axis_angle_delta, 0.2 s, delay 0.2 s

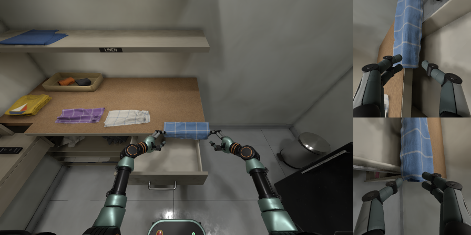R 575 -213 806, 71 50 -49, 57 0 82, 40, tips 0 -29 145, 12 28 146, -12 28 147. L 573 78 806, 65 -60 -46, -58 0 -82, 40, tips 0 29 145, 12 -28 146, -12 -28 146. Base. Head 0 48. Camera 132 -1 1486, 67 0 -74, 0 -100 0

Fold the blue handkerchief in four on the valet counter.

right position: -1.4 -1.9 0.3; gripper: 4.1; thumb: 0.0 0.0 0.0; index: 0.0 0.0 0.0; middle: 0.0 0.0 0.0
left position: -1.4 1.9 0.4; rotation: -0.98 -0.20 -0.06 0.1; gripper: 4.1; thumb: 0.0 0.1 0.0; index: 0.0 0.0 0.0; middle: 0.0 0.0 0.0
base: 0.0 0.0 0.0
